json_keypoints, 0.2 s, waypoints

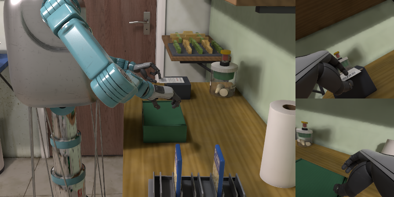R 392 -118 160, 26 49 -83, 97 -15 21, 44, tips 15 18 124, 21 76 125, 4 76 125. L 475 396 92, 60 -44 -66, -70 11 -71, 7, tips 15 -31 123, 16 -63 124, 6 -44 74. Base. Camera 62 -1384 702, 19 91 -37, 98 -20 1
{"right": {"points": [361.3, -177.8, 259.5, 361.4, -113.6, 153.3, 422.8, -123.3, 166.5], "thumb": [15.3, 17.6, 123.9], "index": [20.7, 76.1, 125.0], "middle": [4.0, 76.2, 125.1]}, "left": {"points": [402.1, 448.5, 171.7, 465.2, 397.0, 82.5, 484.1, 394.2, 101.6], "thumb": [15.4, -31.2, 122.9], "index": [16.1, -62.7, 124.2], "middle": [6.4, -43.7, 73.6]}, "base": [0.0, 0.0, 0.000]}

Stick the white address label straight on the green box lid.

{"right": {"points": [361.3, -177.6, 259.3, 361.3, -113.4, 153.1, 423.1, -123.1, 166.4], "thumb": [15.4, 17.2, 123.9], "index": [20.7, 76.3, 125.0], "middle": [3.9, 75.7, 124.7]}, "left": {"points": [415.9, 446.6, 169.3, 478.6, 395.4, 79.6, 498.2, 392.4, 99.4], "thumb": [15.5, -31.9, 123.2], "index": [15.7, -61.2, 124.4], "middle": [6.3, -43.9, 73.4]}, "base": [-0.1, 0.0, 0.000]}
